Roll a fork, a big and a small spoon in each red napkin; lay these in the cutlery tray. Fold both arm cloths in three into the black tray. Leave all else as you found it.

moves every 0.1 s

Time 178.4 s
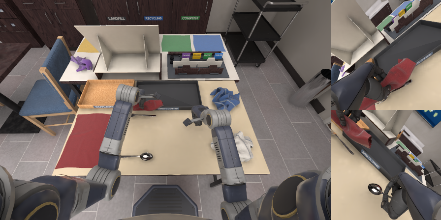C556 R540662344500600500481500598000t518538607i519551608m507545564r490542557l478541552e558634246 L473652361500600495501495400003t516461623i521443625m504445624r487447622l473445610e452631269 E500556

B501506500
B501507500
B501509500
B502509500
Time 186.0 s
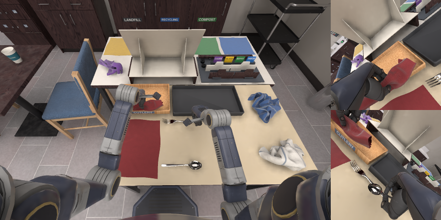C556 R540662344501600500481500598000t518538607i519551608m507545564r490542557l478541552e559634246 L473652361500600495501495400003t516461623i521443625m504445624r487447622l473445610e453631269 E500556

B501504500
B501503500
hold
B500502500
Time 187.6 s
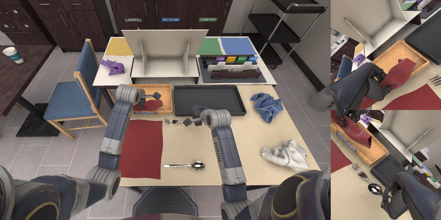C556 R540662344501600500481500598000t518538607i519551608m507545564r490542557l478541552e558634246 L473653361500600495501495400003t516461623i521443625m504445624r487447622l473445610e452631269 E500556

L501499502499500500500
L501500506498500500500
L502500511497500500500
L503501516495500500500
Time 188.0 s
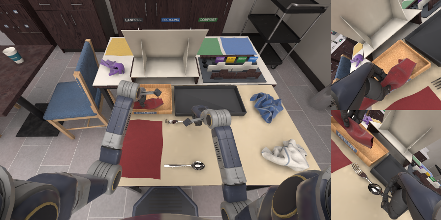C556 R540662345500600500481500598000t518538607i519551608m507545564r490542557l478541552e558634246 L473653364500600492501492400003t516461623i521443625m504445624r487447622l473445610e453629273 E500556

L504501520494500500500
L503501521494500500500
L503502520495500500500
L503503517496500500500
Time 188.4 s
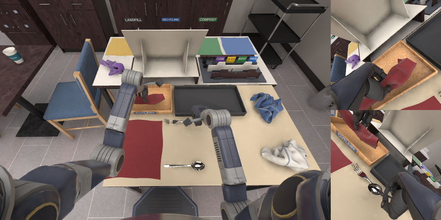C556 R540662344501600500481500598000t518538607i519551608m507545564r490542557l478541552e558634245 L475654373500598482501482402003t516461623i521443625m504445624r487447622l473445610e455624284 E500556

L502505514497500500500
L501507511
L501509508500500500500
L500510505
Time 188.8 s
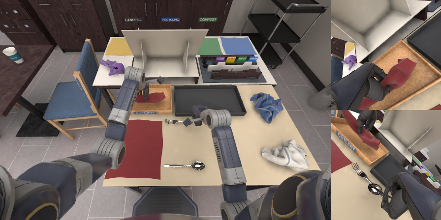C556 R540662344501600500481500598000t518538607i519551608m507545564r490542557l478541552e558634245 L475658378500598479501479402003t516461623i521443625m504445624r487447622l473445610e456620290 E500556

L500510505
L500510506
L500510506
L500510506
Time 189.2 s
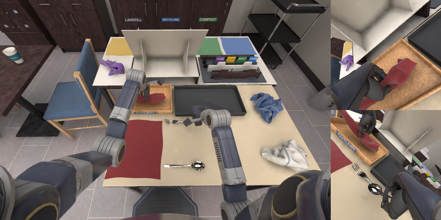C556 R540662344500600500481500598000t518538607i519551608m507545564r490542557l478541552e558634245 L475663381500598479501479402003t516461623i521443625m504445624r487447622l473445610e456619291 E500556

L500509506
L500507506502500500500
L500505507503500500500
L499505508503500500500
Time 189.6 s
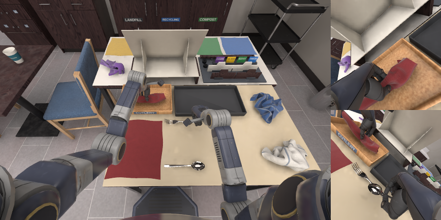C556 R540662344501600500481500598000t518538607i519551608m507545564r490542557l478541552e558634245 L476667385500598482501482402003t516461623i521443625m504445624r487447622l473445610e456618292 E500556

L499504509504500500500
L500503508504500500500
L500502508504500500500
L500502509504500500500
